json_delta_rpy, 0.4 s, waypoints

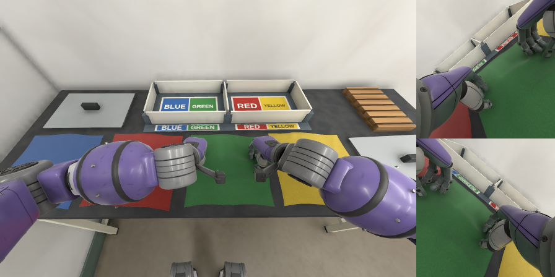R 403 -149 15, 1 0 -100, 99 15 1, 14, tips 15 34 124, 21 70 126, 4 56 126, -12 56 122. L 399 27 16, 0 -1 -100, -99 14 -1, 20, tips 15 -35 125, 21 -77 126, 4 -64 125, -12 -47 122. Base. Head 0 54. Camera 169 0 468, 58 0 -81, 0 -100 0

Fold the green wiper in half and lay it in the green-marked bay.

{"right": {"position": {"x": -0.6, "y": -0.4, "z": -2.0}, "rotation": {"roll": -0.1, "pitch": 0.2, "yaw": 0.0}, "grip": 0.07, "thumb": {"thumb_x": 0.1, "thumb_y": 7.5, "thumb_z": -0.2}, "index": {"index_x": 0.0, "index_y": 0.7, "index_z": 0.1}, "middle": {"middle_x": 0.0, "middle_y": -1.5, "middle_z": -0.9}, "ring": {"ring_x": 0.0, "ring_y": -8.3, "ring_z": 0.1}}, "left": {"position": {"x": 0.5, "y": -0.2, "z": -0.5}, "grip": 0.13, "thumb": {"thumb_x": 0.0, "thumb_y": -6.9, "thumb_z": -0.9}, "index": {"index_x": 0.0, "index_y": 0.4, "index_z": 0.0}, "ring": {"ring_x": 0.0, "ring_y": -0.1, "ring_z": -0.1}}, "base": {"forward": 0.2, "left": 0.1, "turn_left": 0.0}}
